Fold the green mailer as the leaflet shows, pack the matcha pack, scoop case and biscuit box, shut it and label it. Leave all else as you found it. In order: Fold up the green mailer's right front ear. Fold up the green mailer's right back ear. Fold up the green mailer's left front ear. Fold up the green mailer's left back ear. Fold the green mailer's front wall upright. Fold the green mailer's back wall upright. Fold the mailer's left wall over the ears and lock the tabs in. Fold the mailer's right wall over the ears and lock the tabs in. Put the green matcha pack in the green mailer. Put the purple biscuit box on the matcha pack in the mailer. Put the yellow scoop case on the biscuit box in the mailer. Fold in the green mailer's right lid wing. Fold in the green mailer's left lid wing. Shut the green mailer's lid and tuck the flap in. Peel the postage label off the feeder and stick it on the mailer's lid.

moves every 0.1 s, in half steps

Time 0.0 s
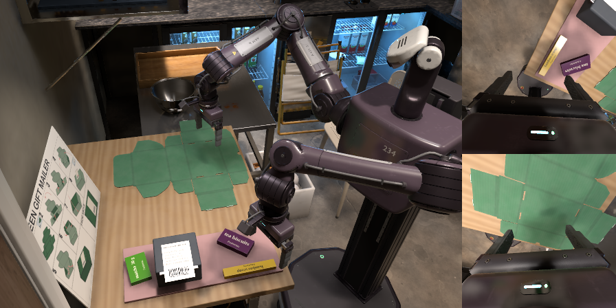C541 R487701513500600500441500581110e550612550 L529696392500600500441500581110e601618373

R503498501 L504498499
R504494499 L504494499
R504482499e495484496 L503484501e495486503
R503468501e493468497 L503468501e495470503
R503456501e495458496 L504456499e495460503
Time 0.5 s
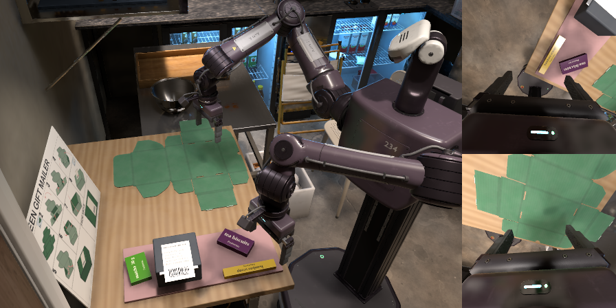C541 R486696513500600500441500581110e550608550 L529691392500600500441500581110e601614373

R504446499e497456495 L504448499e497458507
R504446499e498456494 L503448501e497458507
R503456501e495460496 L503456501e496462505
R503462501e493462497 L503462501e495464503
R503460501e493460497 L503460501e495462503
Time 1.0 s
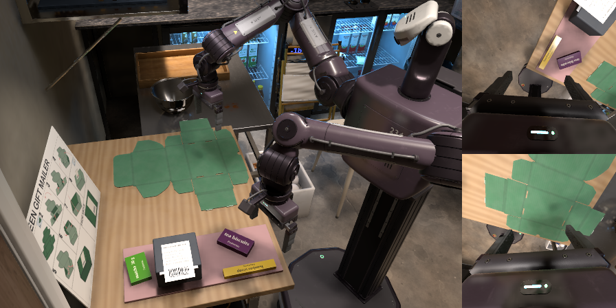C541 R487684513500600500441500581110e551597550 L529679392500600500441500581110e602602374

R504458499e495458496 L504458499e495460503
R504454499e495458496 L504456499e495460503
R504456499e495460496 L504458499e495460503
R502464499e492464498 L504466499e494464502
R503480501e489474498 L504480499e493476500
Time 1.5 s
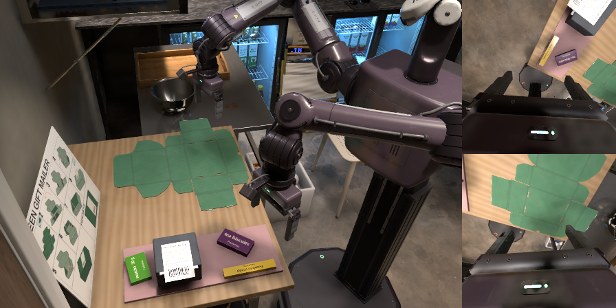C541 R487673513500600500441500581110e551585550 L529668392500600500441500581110e602591373

L502494499
R504498499
hold
hold
hold
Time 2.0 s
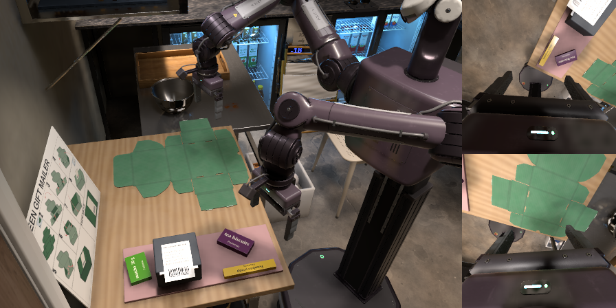C541 R487673513500600500441500581110e550584550 L529668392500600500441500581110e601589373

hold
R504500502
R504506507498500501500
R506512508496498501500
R510516510496498501500e499524520
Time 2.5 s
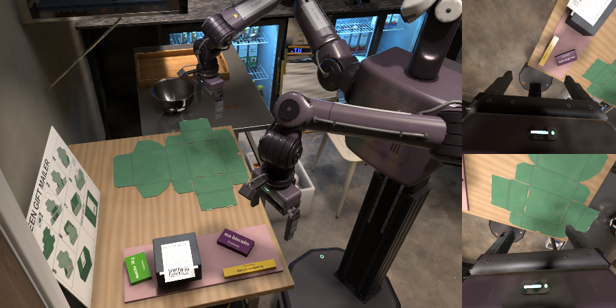C541 R487675515500600498440502580110e551585552 L529668392500600500441500581110e601589373

R511522512494498502500e498532526
R512530511493496500500e499536527
R514538507492494498500e497542528
R519546499490492500500e496552529
R522550490490488500500e494558531
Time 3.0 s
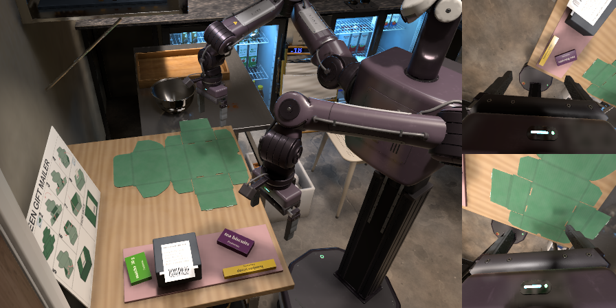C541 R490686516501599490436509576110e552596560 L529668392500600500441500581110e601590373

R524554479490484500500e489564527
R525558466488480501500e485570520
R526560453488476501500e477578513
R529556439488472501500e473578506 L504498499
R529552425489468502500e467572498
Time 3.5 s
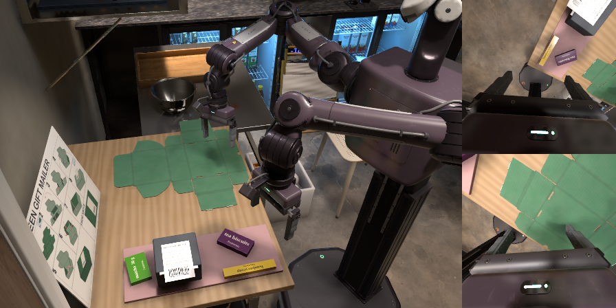C541 R497703503505598479421516559110e549614566 L529668392500600500441500581110e601589373

R529546415491464504500e458570485
R530540409492460506500e453568477
R531530407494456509500
R530522405495454513500
R529514408496452515500e451538456 Le495502503
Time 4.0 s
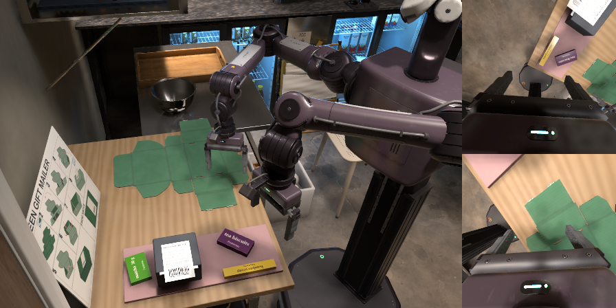C541 R504712478506597476403512521110e537631559 L529668392500600500441500581110e601589373

R528506413500452517500e446522449
R524500411501446523500e443516437
R523496419504448524500e448508441
R519492436505456521500e456496443
R510488447506460523500e462488448
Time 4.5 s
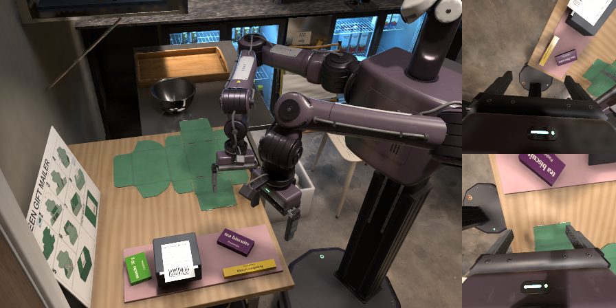C541 R509712458497598480403493476110e524634545 L529668392500600500441500581110e601590373

R509488456506462523500e467482448
R508488466507466522500e472484456
R503486472506470520500e477482460
R500486478507474517500e482480464
R499488484506480515500e487478470
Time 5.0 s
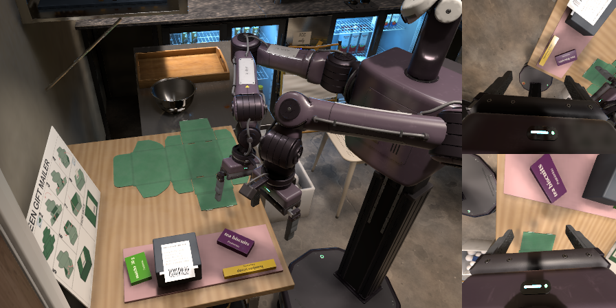C541 R509709450485597484417478448110e518629534 L529668392500600500441500581110e601590373

R501490487505484514500
R502492492504490509500
R502496496503494505500
hold
R503498501
hold
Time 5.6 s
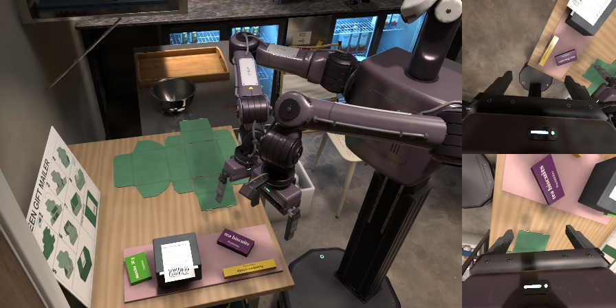C541 R509708448480597485423475442110e516627530 L529668392500600500441500581110e601589373

hold
hold
hold
R504498499
R504496499
R504496499
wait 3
B500495497
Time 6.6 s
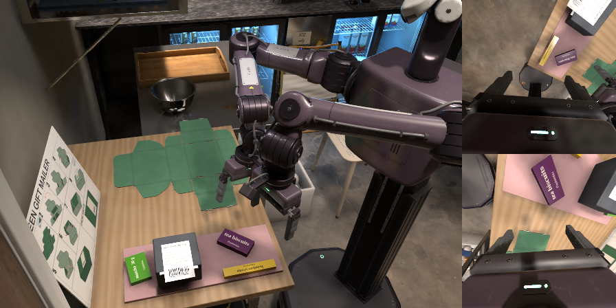C541 R509707448480597485423475442110e516627530 L529668392500600500441500581110e601589373

B499487491
B498479484
B497470477
B496462472
B495456467
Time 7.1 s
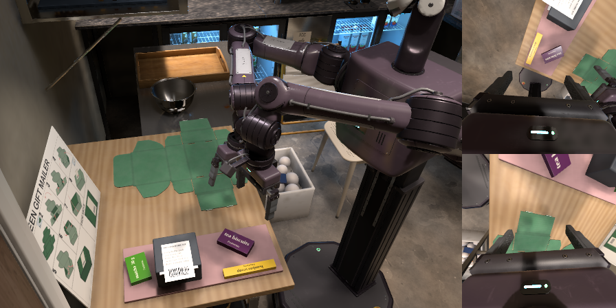C541 R502707468479597487419475447110e514627550 L518668411500600500447500585110e588589387

B495452463
B494448461
B494445459
B494444459
B494445459
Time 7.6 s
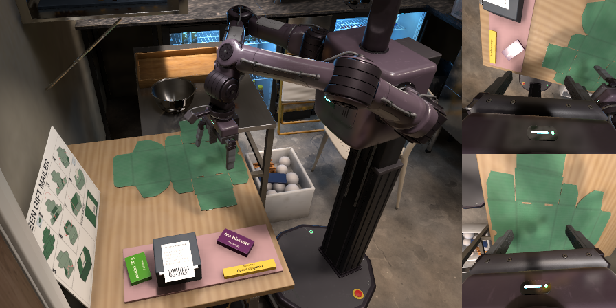C541 R490708514477597490412475460110e514627592 L497668455500600500460500592110e563589421

B493447460
B494451462
B495456466
B496462471
B497468477
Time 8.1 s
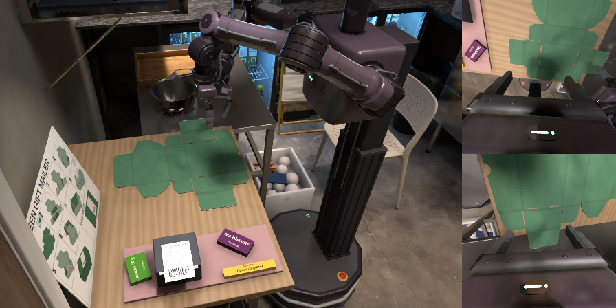C541 R486708557476597493407475473110e520627630 L485668498500600500473501596110e546589453

B498476483
B499485489
B500494495
hold
hold
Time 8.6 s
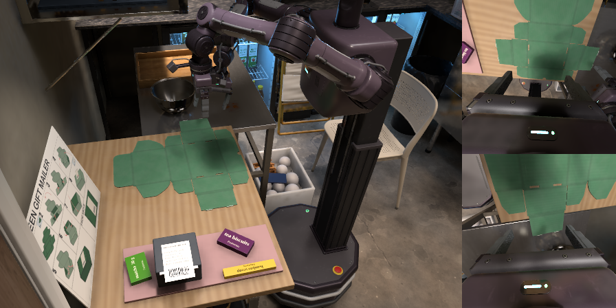C541 R485707568476597494406475476110e522627640 L482668509500600500477500597110e541589463

hold
hold
hold
hold
hold
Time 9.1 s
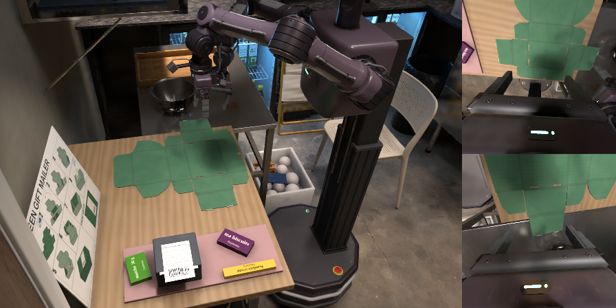C541 R485708568476597494406475476110e523627641 L482668509500600500477500597110e541589463

hold
hold
R502500499499500503470 L504526499511512505470e501510473
R500502500499500506500 L505550504520522508500e501528441
R502502499497500507500 L508556502522528507500e500534442
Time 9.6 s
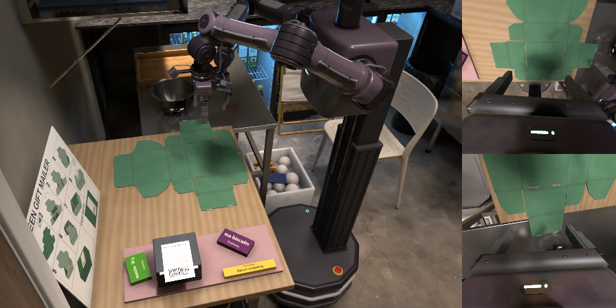C541 R485708568474596493407473476110e523627641 L482674509498600507485493599110e542592456

R502502496498500508500 L509550499517530508500
R502502499500500507500 L509544499507534507500
R500502500497500507500 L506540498502536506500
R500502500497500507500 L504538499499536506500
R503502501498500508500 L506536498499536506500
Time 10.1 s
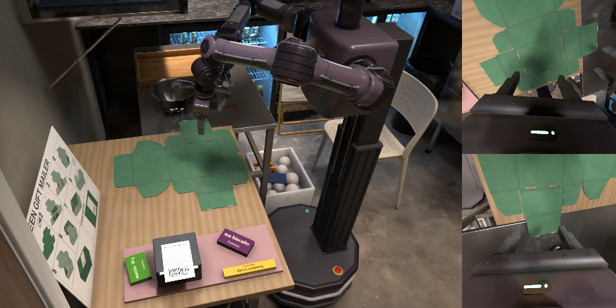C541 R484709568467594492409466477080e525628643 L483686509496599515518486597080e541597450

R502502499498500508500 L508538497499536506500
R501504497499500506500 L507538496500536507500
R501506497499500506500 L507536496497538507500e494504509
R502510499499500506500 L507536496497536507500e493504512
R503514501499500506500 L506536498499536506500e492508510
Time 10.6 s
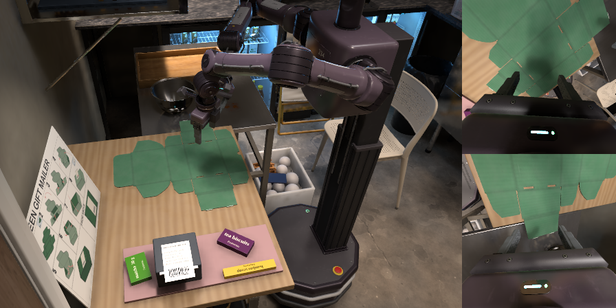C541 R484711568462592490411461477080e527630645 L484697509496599515552489585080e540599451

R500514500499500506500 L506536498499536506500
R502514499 L505536497499536506500
R502516499500500500500 L507538496499538506500
R504516499501500497500 L507538496500536507500
R504514499501500494500 L508536497500536507500
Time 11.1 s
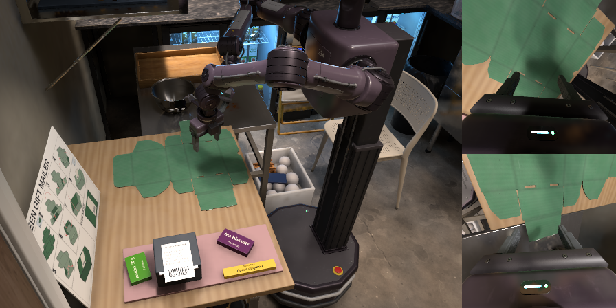C541 R484716568461591490411459477080e527631645 L485708508496599516579493561080e538603452

R503512501503500493500 L508538497497536507500
R503512501503500493500 L506542498497536507500e486530505
R504510499502500492500 L505546497499536506500e486542497
R504508499500500493500 L505550497499534506500e488546496
R504506499501500494500 L505562497499526506500e486554500
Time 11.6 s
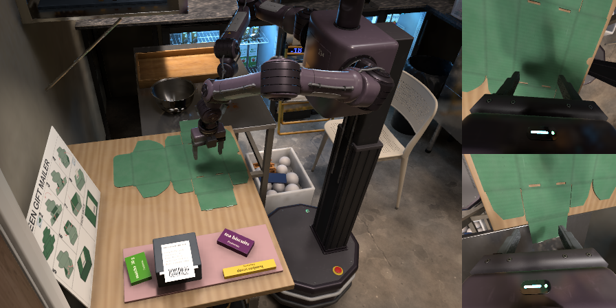C541 R484719568467594491409466477080e525632643 L486721508496599515595499531080e535611453

R504506499503500493500 L506572498499514503500e485562503
R504506499503500493500 L503558498e490554500
R504504499503500493500 L502536496e494538502
R504504499503500493500 L502524496e497524499
R504504499501500494500 L505524497
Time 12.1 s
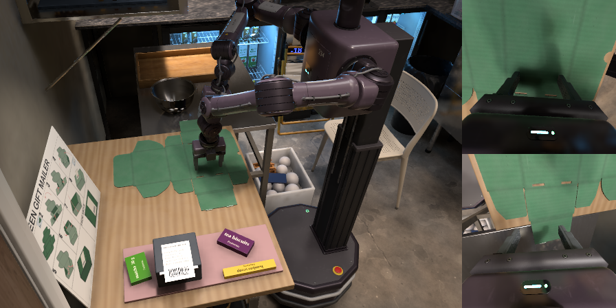C541 R485721569473596493407472476080e523632641 L486733508496599515597500525079e533622452

R502504499 L505524497500500500500
hold
L507526496
hold
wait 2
R497498499
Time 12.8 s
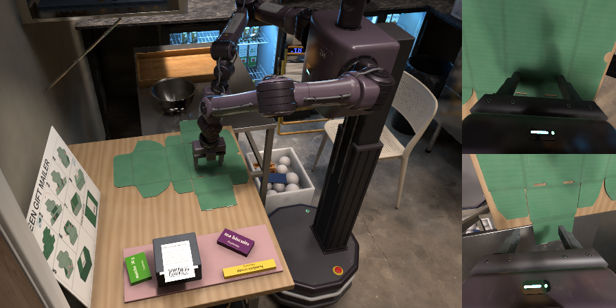C541 R485722569474596493407474476080e522633640 L486733508496599516597500525079e533622452

hold
hold
hold
R499530496 L504526499
R500556493 L504528502
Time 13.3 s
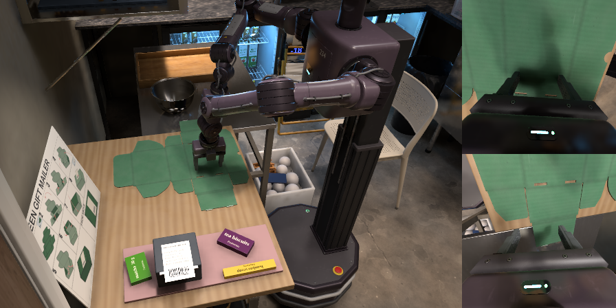C541 R485726568475597494407474476080e522634640 L486733508496599515597500525079e533622452

R500546490
R501522487e488504486
R505508482
R505502475
R506502477
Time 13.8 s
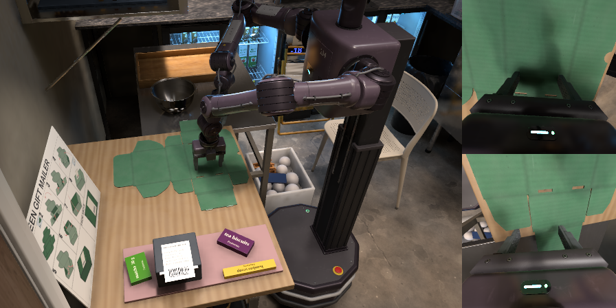C541 R486731566474597495407474475080e519636636 L486733508496599514597500525080e532622453

R504500478
R504492478
R504480478
R503468476
R504462473
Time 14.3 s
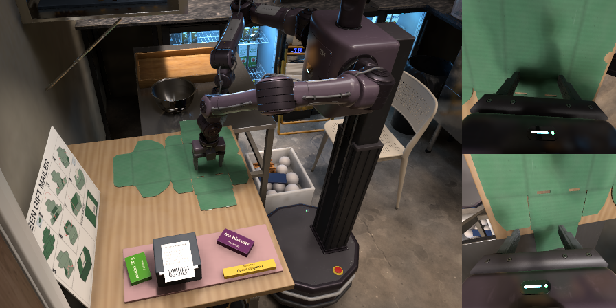C541 R486726564474597496407474474080e517635635 L486733508496599514597500524080e532622453

R506460469
R507462464
R508466458
R509472453
R510486447e477490462
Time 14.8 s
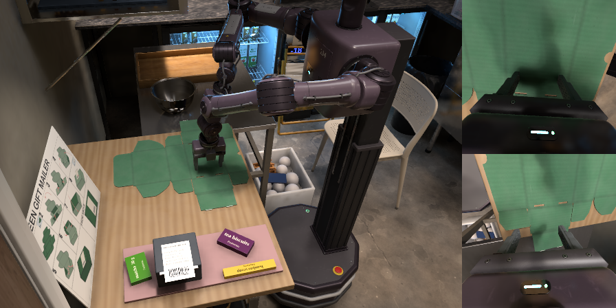C541 R488716556475597495407475475080e514631630 L486733508496599515597500524080e532622453

R513500441e467486452
R514520435e463490438
R513540438e467508438
R509556453e476524444
R505558465
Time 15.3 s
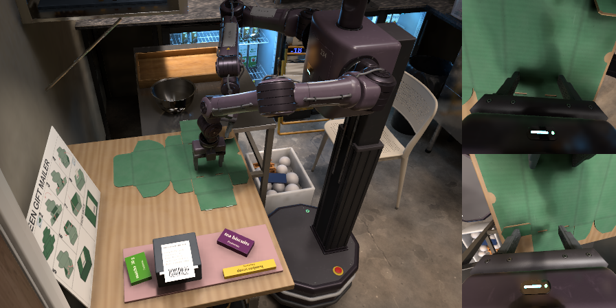C541 R492724540475597494406475476080e506631615 L486733508496599515597500524080e532622453

R505542475
R503532483
R490506490
R471482489498500501500
R434474489496500512500
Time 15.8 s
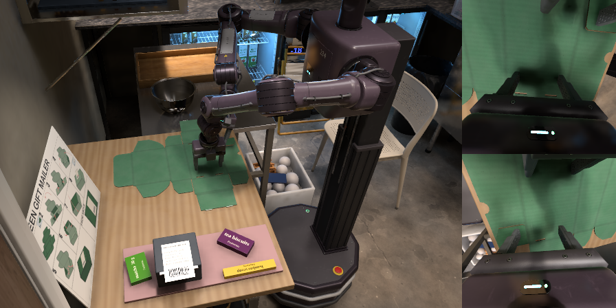C541 R488726536473596493407473476080e504634609 L486733508496599515597500524080e532622453

R407474495494500523500
R400482517495502518500
R405490538
R409494552499500503500
R411498558
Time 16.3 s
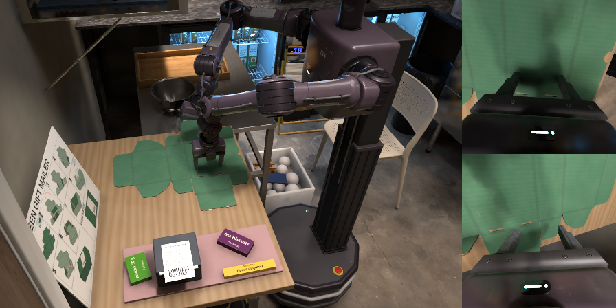C541 R462722544464593491410463477080e507632616 L486733508496599515597500524080e533622453

R413500557
R412500555
R408500546
R412502533
R445502515
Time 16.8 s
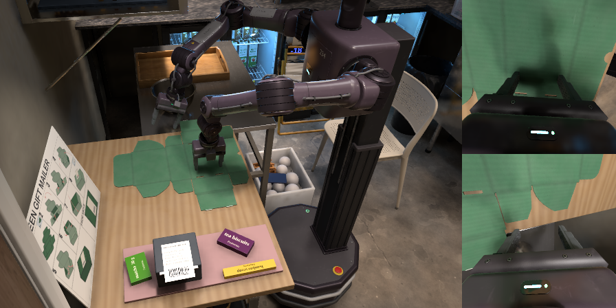C541 R438723557464593491410463477080e507632617 L486733508496599515597500524080e533622453

R483500504
hold
R500500500
R499504498
R501522497
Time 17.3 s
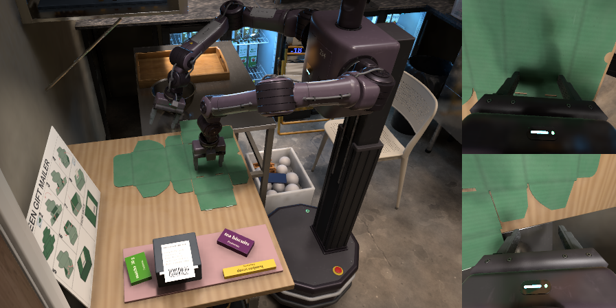C541 R437723556463593491410462477080e507633617 L486733508496599515597500524080e532622453

R501538494e495514486
R502534492e495510486
R502518489
R505510482
R506504477
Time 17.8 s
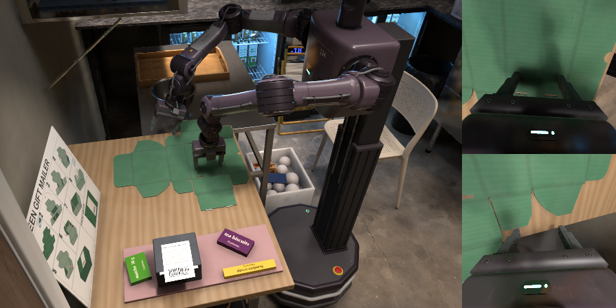C541 R438729554463593492410462477080e506635614 L486733508496599515597500524080e532622453

R506502474
R506500474
R506492474
R508480476
R508470473
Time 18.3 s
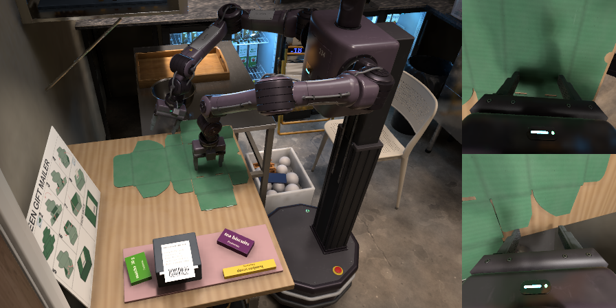C541 R438727553463593494411462476080e505634612 L486733508496599514597500525080e532622453

R509464470
R511462466
R513464462
R512468458
R513474455
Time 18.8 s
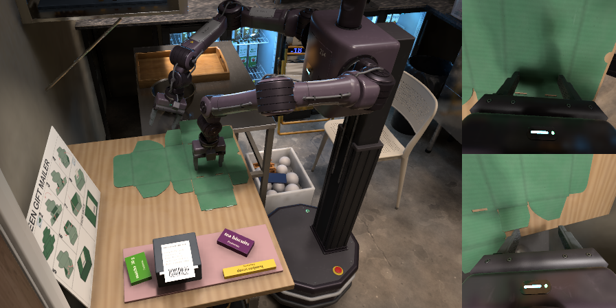C541 R440716546463593492411462476080e505630610 L486733508496599515597500525080e532622453

R514488449e491494472
R515502444e490498463 Le498516504
R516520438
R517538440
R513554452
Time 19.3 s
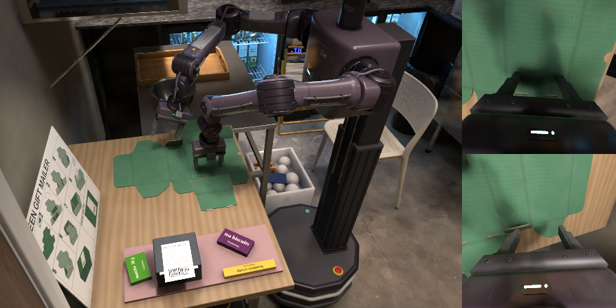C541 R444719530464593491410463477080e502631600 L486733508496599515597500525080e532622453

R509554463498500501500
R505542472
R508532480
R521504471
R539478461499500498500
